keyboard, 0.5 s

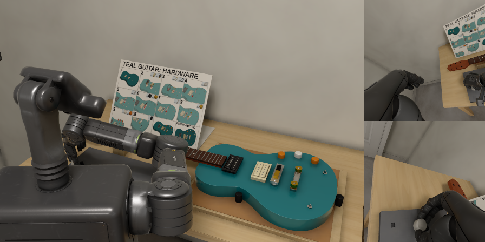R -400 776 1051, 0 100 1, -47 -1 88, 17, tips 15 31 124, 24 64 125, 6 63 125, -10 41 58, -21 40 52. L -529 357 921, 1 100 1, -1 1 -100, 96, tips 15 12 123, 21 -106 124, 4 -106 125, -13 -107 122, -28 -104 102. Base. Camera 817, -1 51 86, 100 2 0

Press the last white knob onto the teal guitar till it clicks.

R> r18 x15 ring 0 1 -1 little -1 2 -2
